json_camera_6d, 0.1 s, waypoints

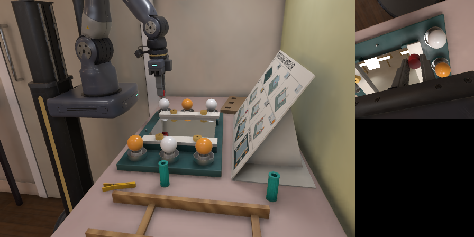R -61 -101 893, 6 92 38, 20 -38 90, 23. Base. Camera 375, -5 -93 -37
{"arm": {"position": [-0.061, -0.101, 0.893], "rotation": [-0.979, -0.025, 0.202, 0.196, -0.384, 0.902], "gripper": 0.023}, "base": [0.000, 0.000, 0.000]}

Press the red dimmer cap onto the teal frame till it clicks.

{"arm": {"position": [-0.102, -0.062, 0.831], "rotation": [-0.982, -0.021, 0.188, 0.182, -0.378, 0.908], "gripper": 0.000}, "base": [0.000, 0.000, 0.000]}
